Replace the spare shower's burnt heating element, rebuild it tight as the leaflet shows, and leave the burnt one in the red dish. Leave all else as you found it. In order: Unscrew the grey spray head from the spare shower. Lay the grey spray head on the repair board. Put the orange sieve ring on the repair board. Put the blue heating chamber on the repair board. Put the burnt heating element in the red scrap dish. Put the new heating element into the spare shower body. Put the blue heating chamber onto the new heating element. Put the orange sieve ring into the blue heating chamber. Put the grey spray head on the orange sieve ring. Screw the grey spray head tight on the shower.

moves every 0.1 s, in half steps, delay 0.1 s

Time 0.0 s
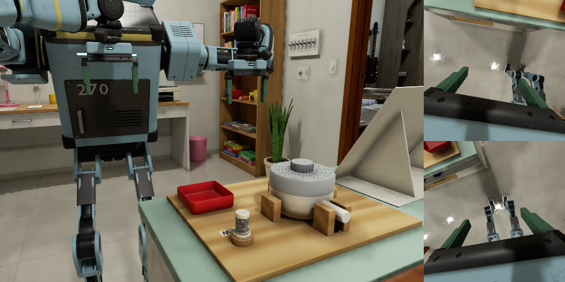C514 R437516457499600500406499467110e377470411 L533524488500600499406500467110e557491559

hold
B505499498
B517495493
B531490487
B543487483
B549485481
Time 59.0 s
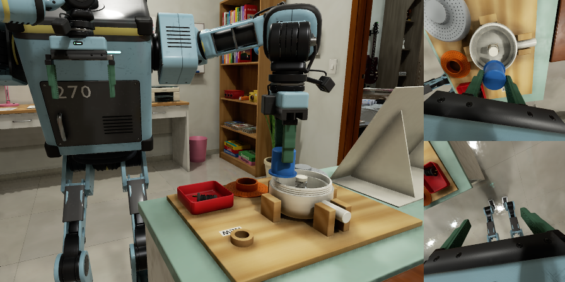C514 R432516424499600500403499475110e368471382 L540543392498600499502499400045e555469467

L535514509
L513528504
L504540501
L500542500
L500534500e501516492
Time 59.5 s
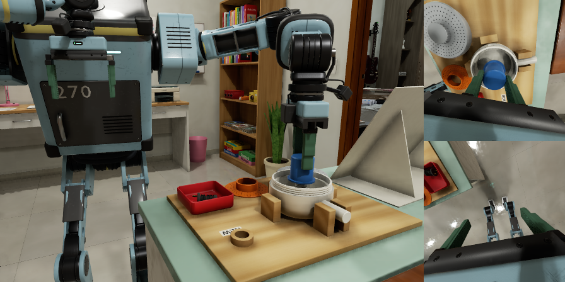C514 R432516424499600500403499475110e368471382 L548548394499600499502499400045e557472469

L500520500e501514496
L500508500
L500502500
hold
hold
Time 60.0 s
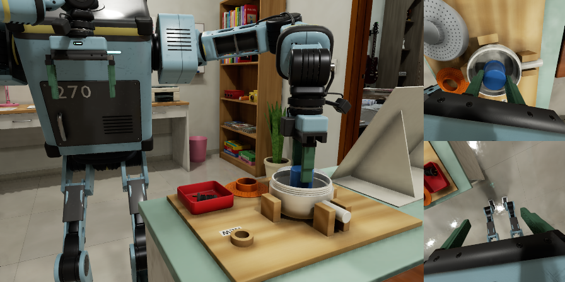C514 R432516424499600500403499475110e368471382 L548554394499600499502499400045e557475468

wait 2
L500504500503500499500
L500506500
L500508500
L499508502
L499508502
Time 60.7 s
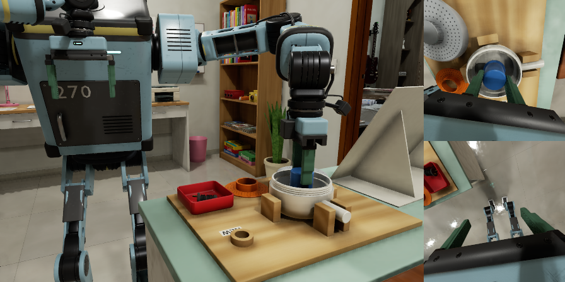C514 R432516424499600500403499475110e368471382 L548555394499600500502500400045e556475467

L500508500
L500506500
L500504500
hold
hold
L500500500500500500500
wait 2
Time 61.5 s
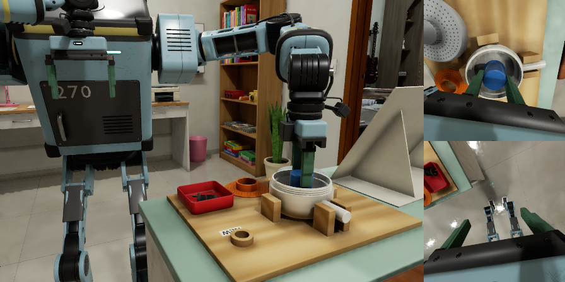C514 R432516424499600500403499475110e368471382 L548556394499600500502500400045e556475467

hold
L500500500500500500517
hold
hold
hold
L500494500
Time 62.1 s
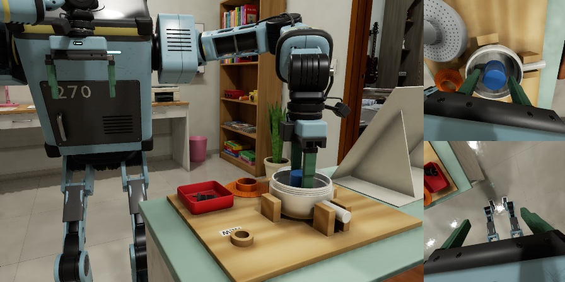C514 R432516424499600500403499475110e368471382 L548556394499600500502500400062e556475467

L500478500
L497466503
L493470510
L483482522500500500508
L468492540
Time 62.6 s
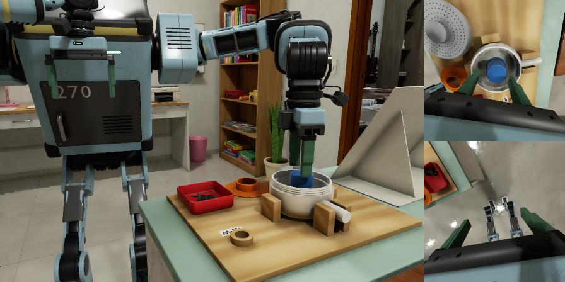C514 R432516424499600500403499475110e368471382 L547550396500600499502499400062e557473469

L456498557
L450500564
L448506565
L448522565
L451538562e509528537
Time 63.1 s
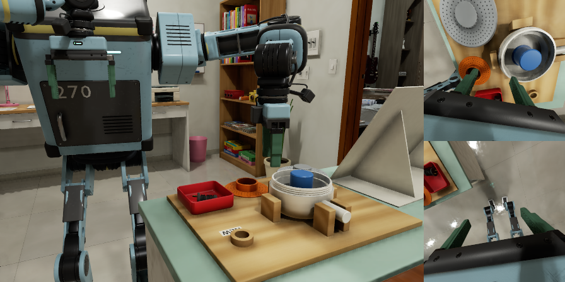C514 R432516424499600500403499475110e368471382 L534550412500600499503499400070e560473482

L454546557e507528530
L463544549
L476530530
L489518515
L496508505
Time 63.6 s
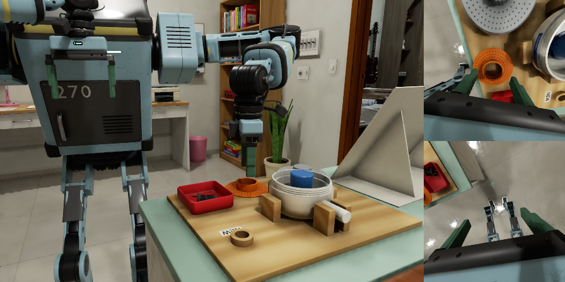C514 R432516424499600500403499475110e368471382 L525560425500600500503500400070e561479488

L499502502
hold
hold
L500510500
L500522500
L500534500
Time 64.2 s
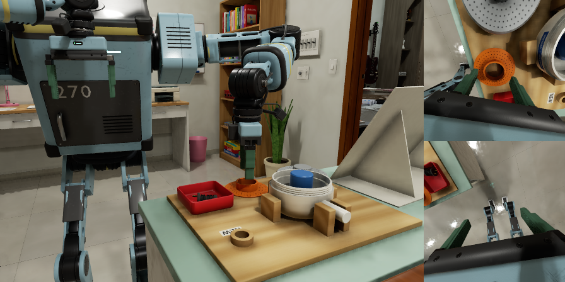C514 R432516424499600500403499475110e368471382 L525562425499600500503500400070e561479488

L502540501
L502532501
L500520500
hold
hold
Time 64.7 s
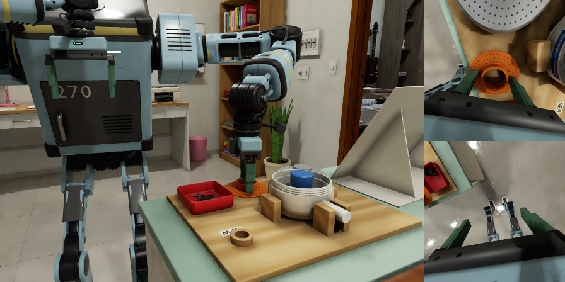C514 R432516424499600500403499475110e368471382 L525570425499600500503500400070e561481485

L500500500499500502460
L500500500499500502460
L500500500500500500460
L500500500500500500460
L500500500500500500490
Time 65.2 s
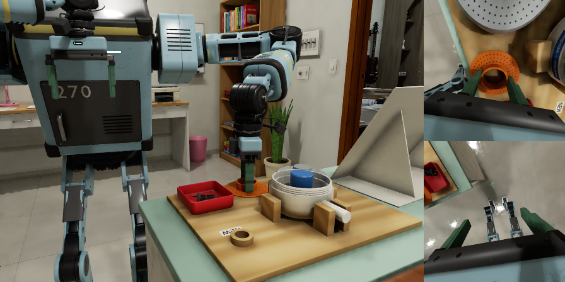C514 R432516424499600500403499475110e368471382 L525570425499600500503500400054e561481485

L500500500500500500490
L500500500500500500490
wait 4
L500478500
L501452498
L501424496
L507408490
L522416471
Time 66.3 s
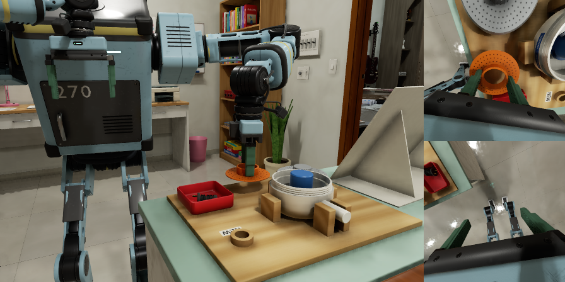C514 R432516424499600500403499475110e368471382 L525557425499600499503499400054e561479489

L539438450e497482482
L548468436
L553490433
L554498429
L554500431
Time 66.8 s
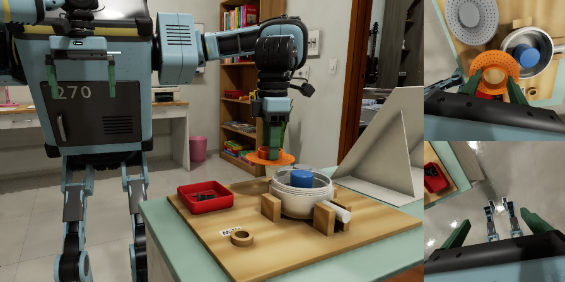C514 R432515424499600500403499475110e368471382 L537546409499600500502500400054e560473483

L550502436
L545506445
L531510464
L515512480
hold
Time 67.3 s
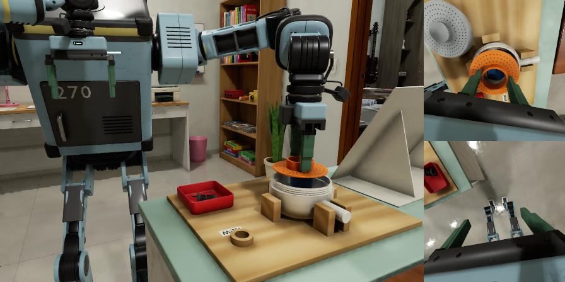C514 R432516424499600500403499475110e368471382 L547548395499600500502500400054e557471470

L501502498
Le502508501
hold
hold
L499500502
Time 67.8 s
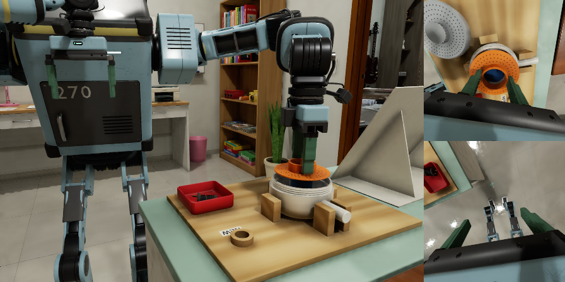C514 R432516424499600500403499475110e368471382 L548549394499600499502499400054e557473469

hold
L502502501
L502506501
L500510500
L500510500
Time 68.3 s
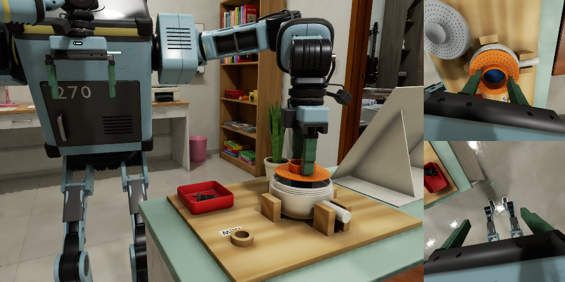C514 R432516424499600500403499475110e368471382 L548550394499600499503499400054e557473469

L500510500
L500510500
L500510500
L500510500
L500510500
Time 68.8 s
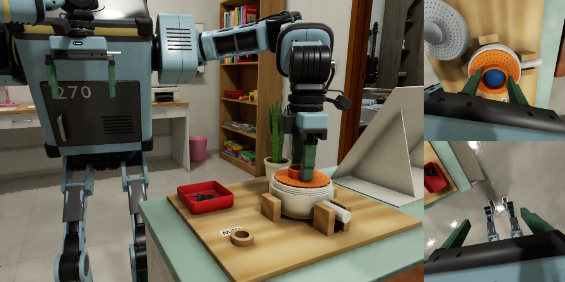C514 R432516424499600500403499475110e368471382 L548552394499600499502499400054e557474468

L500510500
L500510500
L500510500
L500510500
hold
